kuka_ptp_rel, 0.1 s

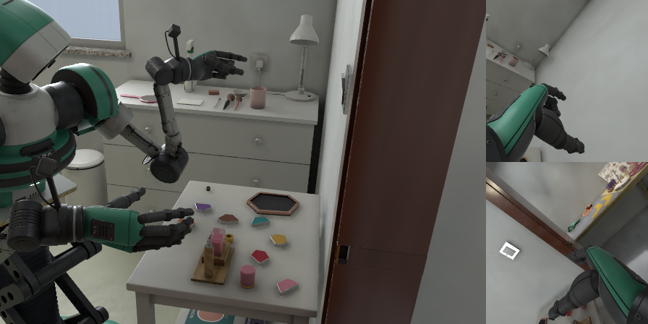R joints 37 20 -2 111 68 -59 62, 583 -92 301, 10 99 -8, 99 -10 -5, 96, tips 15 -12 123, 21 106 124, 4 106 125, -13 107 122, -28 104 102. L joints 47 25 -2 141 -47 -107 95, 436 416 441, 89 44 -12, 43 -90 -11, 62, tips 15 6 124, 16 -99 125, 6 -44 74, -10 -40 67, -21 -39 60. Torso joints 195. Camera 1058 -648 708, -45 79 -41, 86 51 4

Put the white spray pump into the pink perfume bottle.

R: PTP_REL {A1 0.24, A2 0.01, A3 -0.10, A4 0.23, A5 -0.24, A6 -0.12, A7 0.38}
L: PTP_REL {A1 1.06, A2 -2.38, A3 -0.30, A4 0.35, A5 2.20, A6 0.27, A7 -1.54}
L: GRIP(45.3)
L: SET_thumb({thumb_x 0.0, thumb_y -5.5, thumb_z -0.2})
L: SET_index({index_x 0.0, index_y 3.1, index_z -0.5})
SET_torso({t1 -1.2})
